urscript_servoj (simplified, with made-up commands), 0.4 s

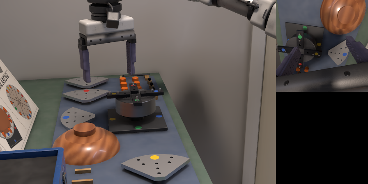R joints 45 104 -78 103 -73 98 -59, 710 73 164, 0 0 -100, 87 50 0, 96. Torso joints 570. Camera 589 959 446, 6 -94 -35, -100 -6 -3
servoj([0.7887, 1.8225, -1.3593, 1.8031, -1.2685, 1.7105, -1.0304])
rq_move(32)
set_torso([0.570])

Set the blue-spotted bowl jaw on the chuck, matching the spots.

servoj([0.7920, 1.7704, -1.4738, 1.5486, -1.3744, 1.6624, -1.0245])
